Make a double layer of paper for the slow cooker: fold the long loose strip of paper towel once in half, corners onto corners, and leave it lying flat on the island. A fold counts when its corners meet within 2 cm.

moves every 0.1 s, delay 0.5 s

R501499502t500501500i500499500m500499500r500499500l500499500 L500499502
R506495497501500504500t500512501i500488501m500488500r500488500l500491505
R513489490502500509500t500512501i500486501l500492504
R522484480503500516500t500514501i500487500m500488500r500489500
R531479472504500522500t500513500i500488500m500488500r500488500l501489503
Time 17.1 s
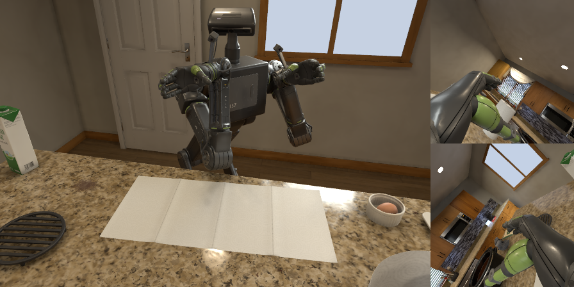C529 R480559439508499400400500492096t515488623i521606624m504606625r487607622l472604602e501633470 L559560467454490412418542538096t515512623i521394624m504394625r487393622l472396602e587646534

R535477464504501527500t500512500i500489500m500488500r500488500l500489502
R536478457504503531500t500505500i500495500m500494500r500490500l500495501
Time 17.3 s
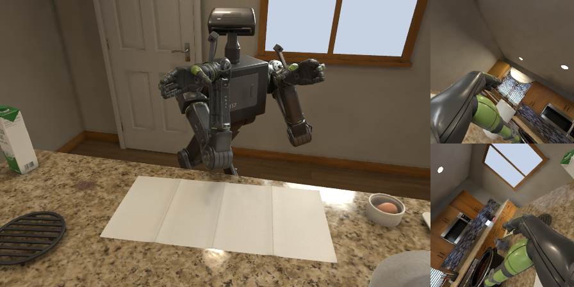C529 R481559439508499400400499492096t515489623i521604625m504605625r487605622l472603603e501633470 L559560467454490412418542538096t515512623i521394624m504394625r487393622l472396602e587646534

R532482452503505534500t500504500i500497500m500495500r500495500e476489488
R524487449501506534500t500506500i500497500m500499500l500499499
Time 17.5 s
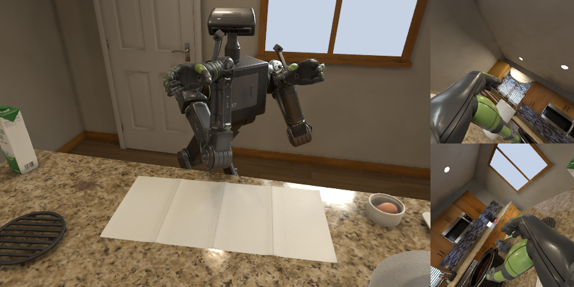C529 R486556434508503400401486492076t515501624i521591625m504594625r488594622l472594607e500632469 L559560467454490412418542538096t515512623i521394624m504394625r487393622l472396602e587646534

R513492448498506534500t501521497i500489499m500495499
R503495448495506534500t500508499i500495499
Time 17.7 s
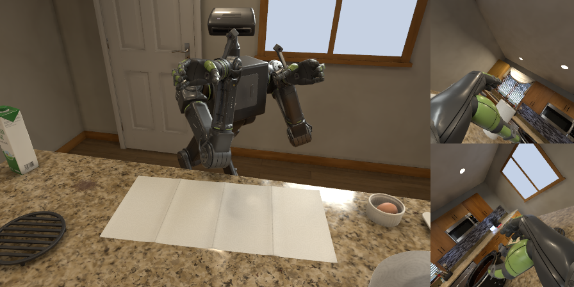C529 R491552428507507400404473491064t515508625i521585625m504588625r488588622l473588610e499631468 L559560467454490412418542538096t515512623i521394624m504394625r487393622l472396602e587646534

R495499453492503533500t500494500i500503500m500499500
R490501459489500533500
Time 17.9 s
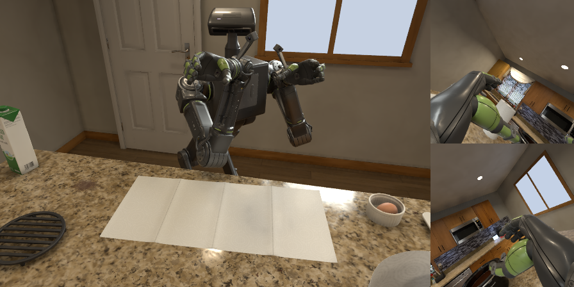C529 R501548415500512401417444494056t515511625i521581625m504583625r488581622l473585610e493627464 L560560467454490412418542538096t515512623i521394624m504394625r487393622l472396602e587646534

R491504469489495533500
R495506479491491533500
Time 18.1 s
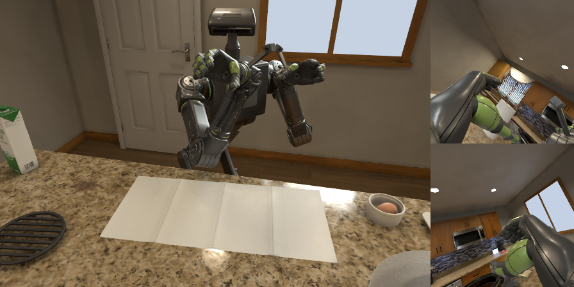C529 R504546406494511401429429497050t515516624i521579625m504582625r488581622l473583609e490626463 L559560467454490412418542538096t515512623i521394624m504394625r487393622l472396602e587646534

R501511489493487532500i500501500
R508517498497483530500
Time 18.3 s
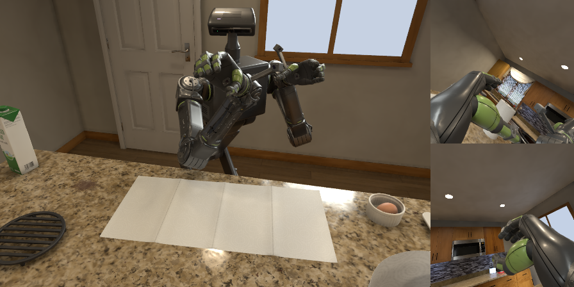C529 R503546392487501401455411505041t515521624i521576625m504579625r488581622l473583609e476625461 L559560467454490412418542538096t515512623i521394624m504394625r487393622l472396602e587646534

R514525504501481530500
R517532509505481529500
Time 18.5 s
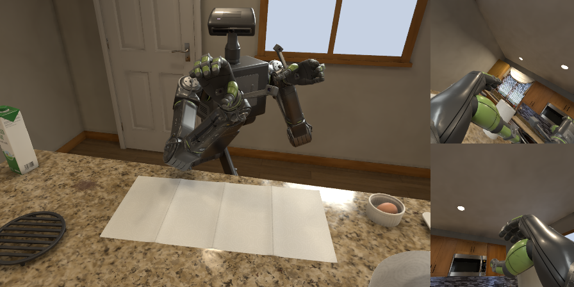C529 R501546384491490401478403511050t515515624i521579625m504580625r488581622l473583609e463625462 L559560467454490412418542538096t515512623i521394624m504394625r487393622l472396602e587646534

R517540513509481528500
R516545516513481527500
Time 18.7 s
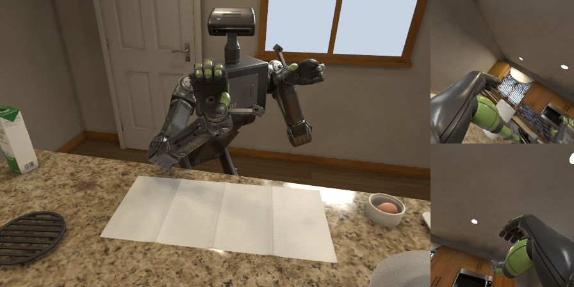C529 R501548381503484401500401516051t515514624i521580625m504580625r488581622l473583609e451624464 L559560467454490412418542538096t515512623i521394624m504394625r487393622l472396602e587646534

R513547518515484525500
R508545518516487523500
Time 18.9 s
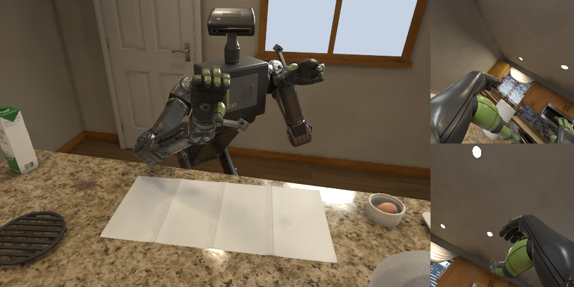C529 R503552380515485402515403517051t515514624i521580625m504580625r488581622l473583609e445623465 L559560467454490412418542538096t515512623i521394624m504394625r487393622l472396602e588646534

R505545519517488521500e481469512
R501549520519490522500
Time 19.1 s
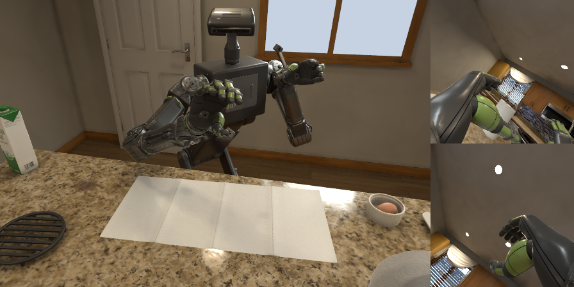C529 R507561382531495405534407516051t515514624i521580625m504580625r488581622l473583609e436620469 L559560467454490412418542538096t515512623i521394624m504394625r487393622l472396602e588646534

R498553522522492523500
R493553524523493523500 L501499501
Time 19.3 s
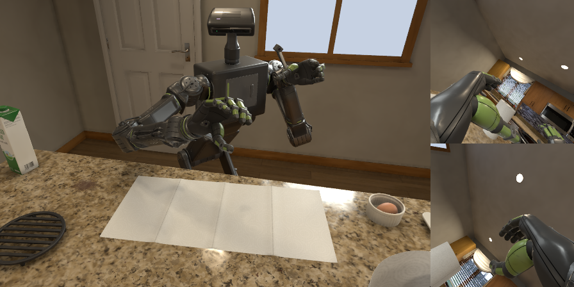C529 R512575387545516412553416512051t515514624i521580625m504580625r488581622l473583609e424610474 L559560467454490412418542538096t515512623i521394624m504394625r487393622l472396602e588646534

R491551525524494523500
R489546525523496522500
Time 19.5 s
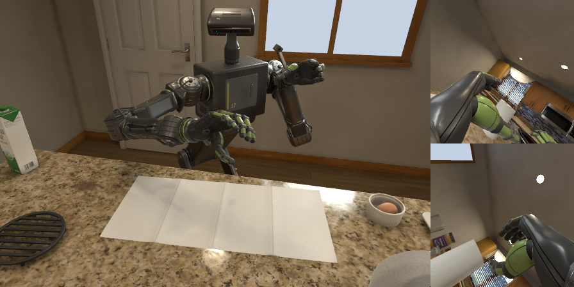C529 R513586391548534420566425507051t515514624i521580625m504580625r488581622l473583609e419603477 L559560467454490412418542538096t515512623i521394624m504394625r487393622l472396602e588646534

R489539525522498521500
R491528521518498519500
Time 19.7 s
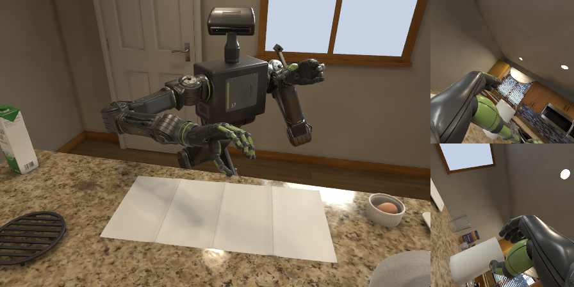C529 R512599396545555430578437501051t515514624i521580625m504580625r488581622l473583609e417599479 L559560467454490412418542538096t515512623i521394624m504394625r487393622l472396602e588646534

R493519517514498516500
R495512512510499512500
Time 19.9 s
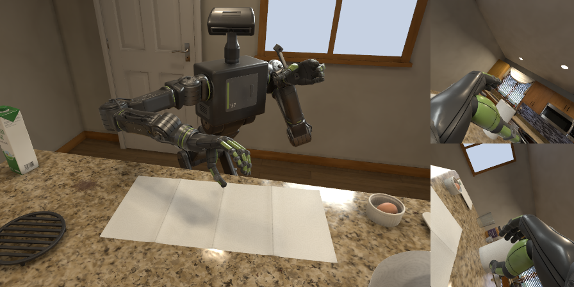C529 R510608400539569439585448496051t515514624i521580625m504580625r488581622l473583609e416598479 L559560467454490412418542538096t515512623i521394624m504394625r487393622l472396602e588646534

R496507509507500509500
hold
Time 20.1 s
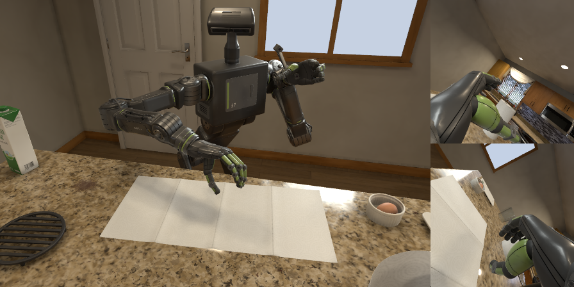C529 R506621407525587457594468490051t515514624i521580625m504580625r488581622l473583609e417598479 L559560467454490412418542538096t515512623i521394624m504394625r487393622l472396602e588646534

R500499502501500501500
hold
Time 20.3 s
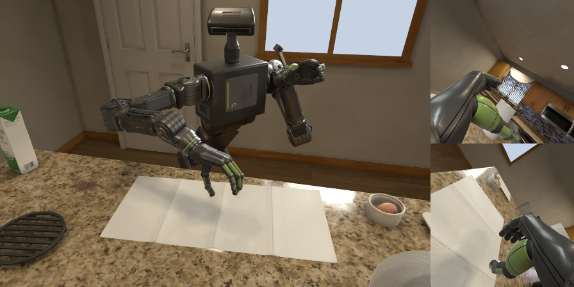C529 R504625411516592465597478489051t515514624i521580625m504580625r488581622l473583609e418598478 L559560467454490412418542538096t515512623i521394624m504394625r487393622l472396602e588646534

hold
hold
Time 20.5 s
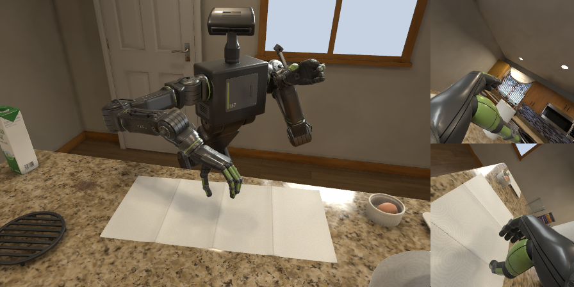C529 R503628413508595471598488488051t515514624i521580625m504580625r488581622l473583609e419598476 L560560467454490412418542538096t515512623i521394624m504394625r487393622l472396602e588646534

hold
R501497502
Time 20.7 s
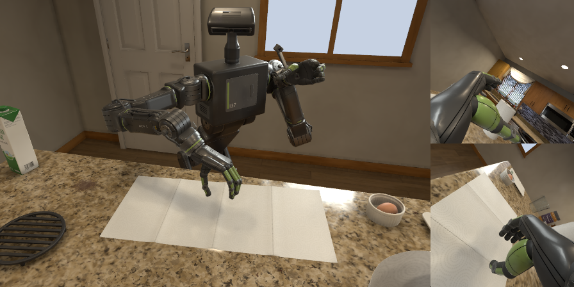C529 R502628414506596473599490487051t515514624i521580625m504580625r488581622l473583609e420598476 L559560467454490412418542538096t515512623i521394624m504394625r487393622l472396602e588646534

R502497503
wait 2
R500500501501500500500
R501510501507500502500
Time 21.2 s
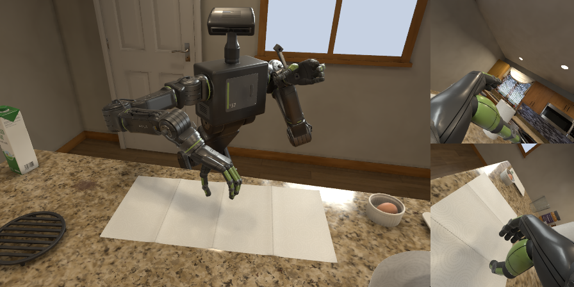C529 R502628413506596473599490488051t515514624i521580625m504580625r488581622l473583609e420598475 L559560467454490412418542538096t515512623i521394624m504394625r487393622l472396602e588646534

R503521501514500504500
R504525501517500504500e517502486
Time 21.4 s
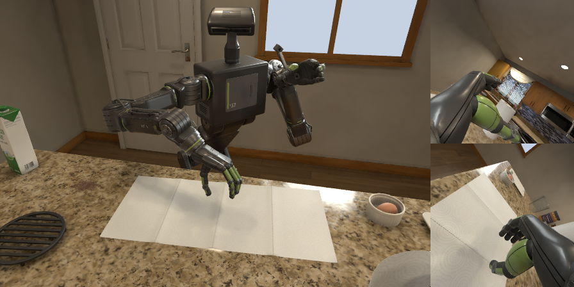C529 R503628414506596473599490488051t515514624i521580625m504580625r488581622l473583609e420598475 L559560467454490412418542538096t515512623i521394624m504394625r487393622l472396602e588646534

R503525501517500504500e517502487
R502519502510500502500
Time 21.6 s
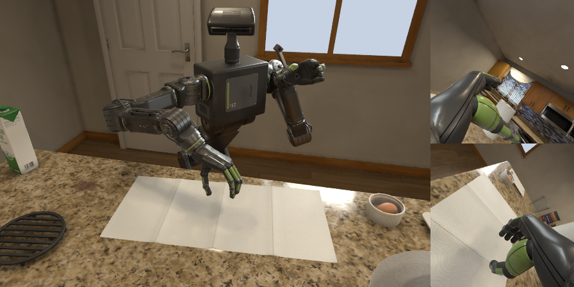C529 R503628414506596473599490488051t515514624i521580625m504580625r488581622l473583609e421598475 L559560467454490412418542538096t515512623i521394624m504394625r487393622l472396602e588646534

R501514503
R500510502
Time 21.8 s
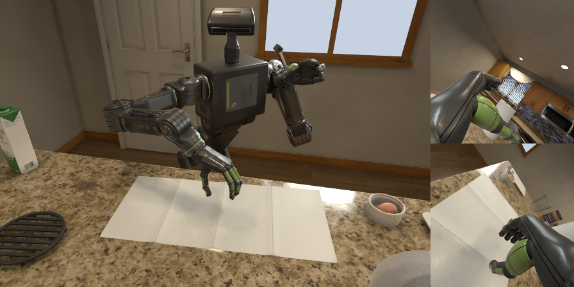C529 R503630414505597477599492487051t515514624i521580625m504580625r488581622l473583609e422598474 L559560467454490412418542538096t515512623i521394624m504394625r487393622l472396602e588646534

R500508502
R500504501
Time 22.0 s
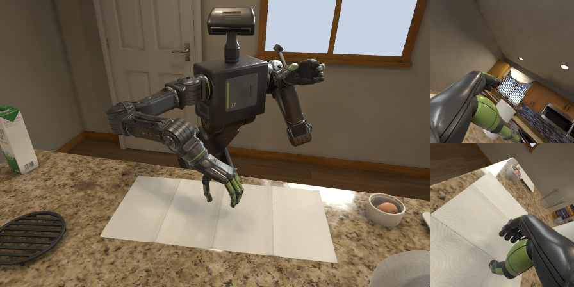C529 R503637414501600494599498486051t515514624i521580625m504580625r488581622l473583609e428599470 L560560467454490412418542538096t515512623i521394624m504394625r487393622l472396602e588646534

hold
hold
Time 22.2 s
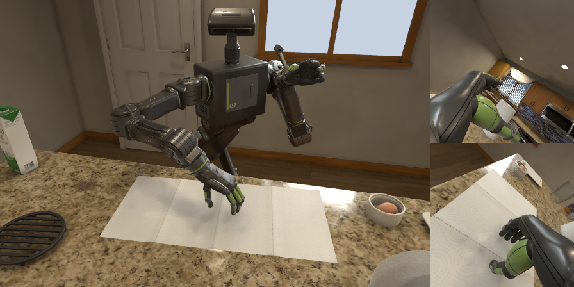C529 R504641415500600500599500486051t515514624i521580625m504580625r488581622l473583609e428599469 L560560467454490412418542538096t515512623i521394624m504394625r487393622l472396602e588646534

hold
R500502501t500505500i500495500m500496500r500495500l500494500
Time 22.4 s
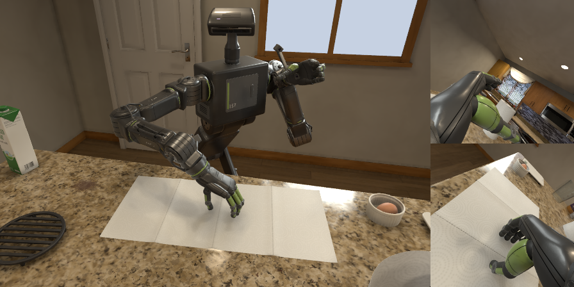C529 R504644415500600500599500486052t515514624i521580625m504580625r488581622l473583609e428600470 L559560467454490412418542538096t515512623i521394624m504394625r487393622l472396602e588646534

hold
Rm500495500r500495500l500495500
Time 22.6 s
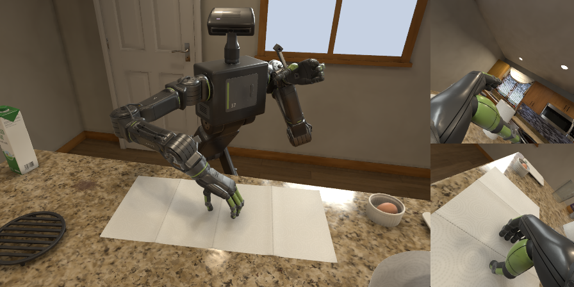C529 R504644415500600499599500486052t515513624i521580625m504580625r488581622l473583609e428600470 L559560467454490412418542538096t515512623i521394624m504394625r487393622l472396602e588646534

Rt500505500i500495500m500496500r500495500l500495500
Rm500496500r500495500l500495500
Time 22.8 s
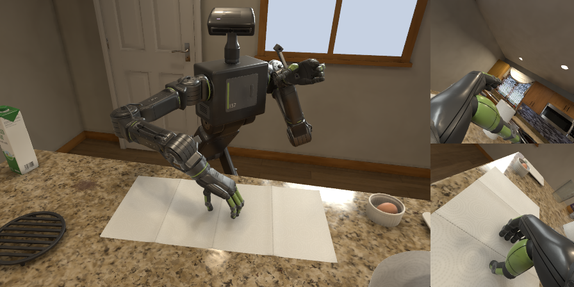C529 R504644415500600499599500486052t515513624i521580625m504580625r488581622l473583609e428600470 L559560467454490412418542538096t515512623i521394624m504394625r487393622l472396602e588646534

Ri500496500m500496500r500495500l500495500
Rt500504500i500495500m500496500r500495500l500495500
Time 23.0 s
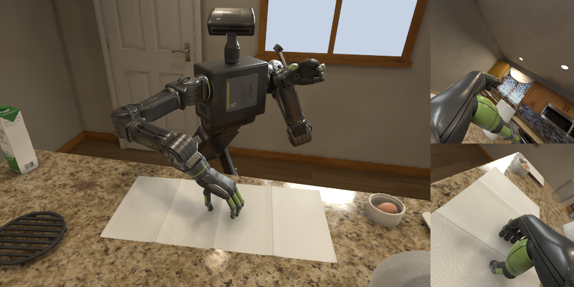C529 R504644415500600499599500486047t515515624i521577625m504577625r488577622l473578609e428600470 L559560467454490412418542538096t515512623i521394624m504394625r487393622l472396602e588646534

Rt500505500m500496500r500495500l500495500
R500502502i500495500m500496500r500495500l500495500
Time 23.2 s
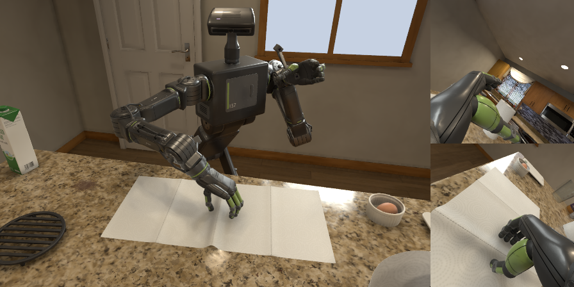C529 R504644415500600499599500486045t515516624i521576625m504575625r488575622l473577609e428600470 L559560467454490412418542538096t515512623i521394624m504394625r487393622l472396602e588646534

Rt500505500i500495500m500496500r500495500l500495500
Rt500505500i500495500m500496500r500494500l500495500
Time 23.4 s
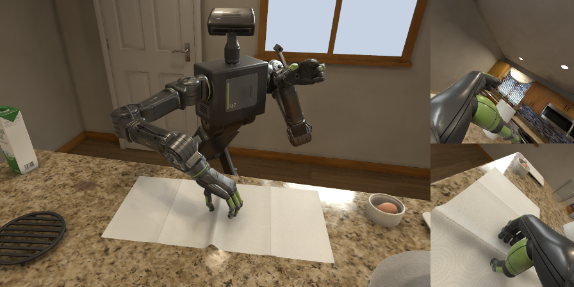C529 R504644415500600499599500486041t515517624i521574625m504573625r488572622l473573609e428600470 L559560467454490412418542538096t515512623i521394624m504394625r487393622l472396602e588646534

Rt500505500i500495500m500496500r500494500l500495500
Rt500505500i500495500m500496500r500494500l500495500
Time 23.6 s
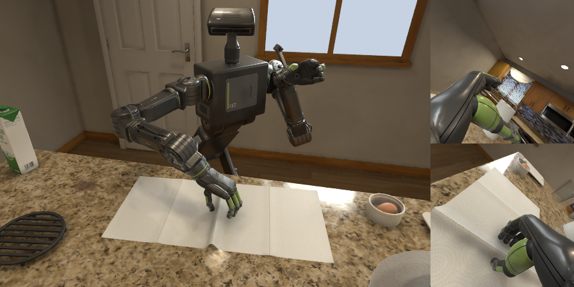C529 R504644415500600499599500486037t515519624i521572625m504570625r488569622l473570609e428600470 L559560467454490412418542538096t515512623i521394624m504394625r487393622l472396602e588646534

Rt500506500i500495500m500496500r500494500l500495500
Rt501506500i500495500m500496500r500494500l500495500
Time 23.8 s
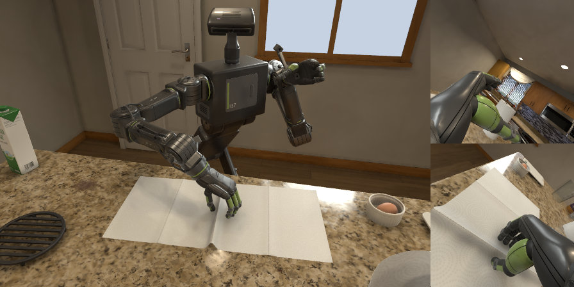C529 R504644415500600499599500486032t515521624i521569625m504567625r488565622l473566609e428600470 L559560467454490412418542538096t515512623i521394624m504394625r487393622l472396602e588646534

Rt501506500i500495500m500496500r500494500l500495500
Rt501506500i500494500m500495500r500494500l500495500
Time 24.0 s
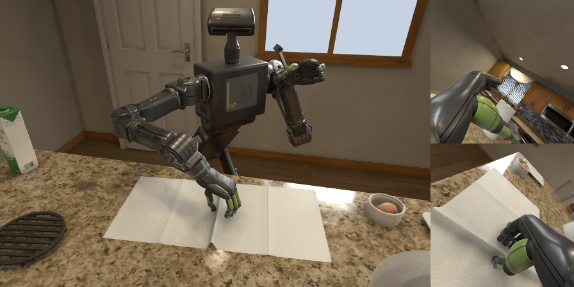C529 R504644415500600499599500486027t515523624i521566625m504564625r488561622l473562609e428600470 L559560467454490412418542538096t515512623i521394624m504394625r487393622l472396602e588646534

Rt500506500i500494500m500495500r500494500l500495500
Rt500506500i500494500m500495500l500495500
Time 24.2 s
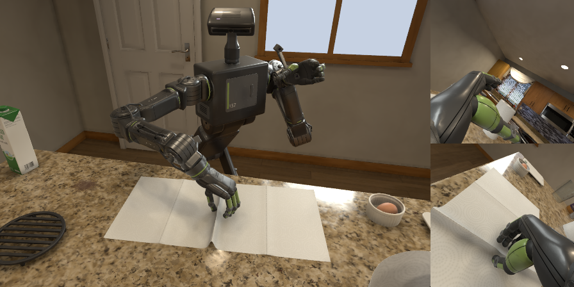C529 R504644415500600499599500486023t514525624i521564625m504562625r488558622l472560609e428600470 L559560467454490412418542538096t515512623i521394624m504394625r487393622l472396602e588646534

Rt500507500i500494500m500495500
Rt500507500i500494499m500495500
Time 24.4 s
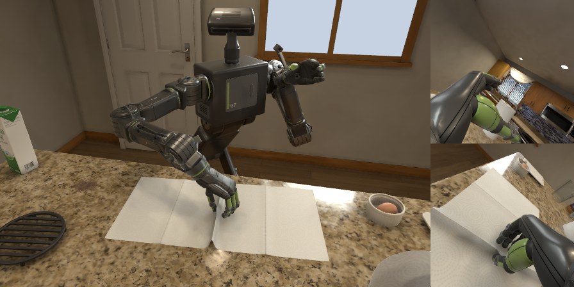C529 R504644415500600499599500486016t515528625i521560626m504559625r488553622l472556609e428600470 L559560467454490412418542538096t515512623i521394624m504394625r487393622l472396602e588646534

Rt500507499i500494498m500495500
Rt501505499i500496499m500497500
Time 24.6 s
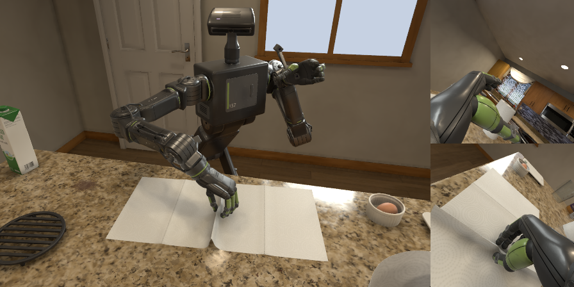C529 R504644415500600499599499486010t515531625i521556626m504556625r487549622l472553609e428600470 L559560467454490412418542538096t515512623i521394624m504394625r487393622l472396602e588646534

Rt501508497i499495498m500499499
Rt501510497i499494498
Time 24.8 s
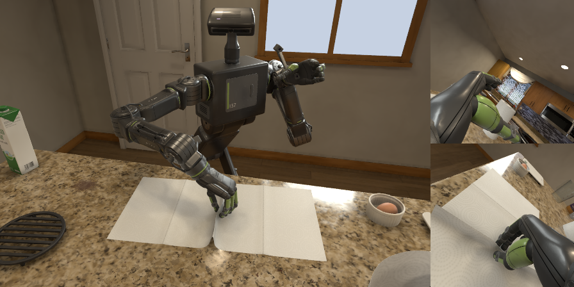C529 R504644415500600499599499486005t515533625i521554626m504554625r487548622l472550609e428600470 L559560467454490412418542538096t515512623i521394624m504394625r487393622l472396602e588646534

hold
hold
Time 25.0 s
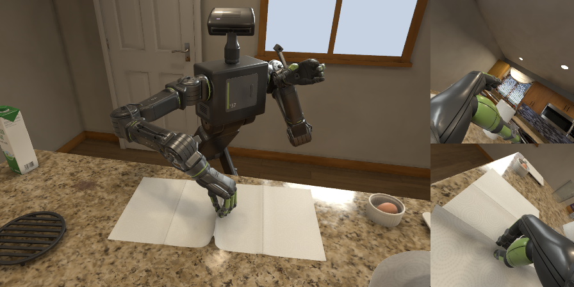C529 R504644415500600499599500486000t514536625i521551626m504550625r488547622l472549609e428600470 L559560467454490412418542538096t515512623i521394624m504394625r487393622l472396602e588646534

hold
hold
R501496501
